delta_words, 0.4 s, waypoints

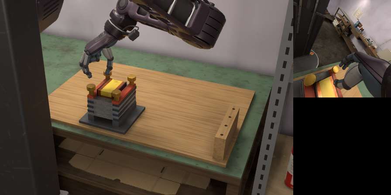R -129 529 1026, 0 100 -1, -98 0 -22, 37, tips 12 15 104, 20 64 105, 5 64 105, -8 33 56, -18 33 50. Base. Camera 700, 1 51 86, 100 -1 0

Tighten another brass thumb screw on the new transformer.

R left 21 down 15 near 10 ccw 15 open 1t500500500i501501500m500500500r500500500l500500500 B500500500
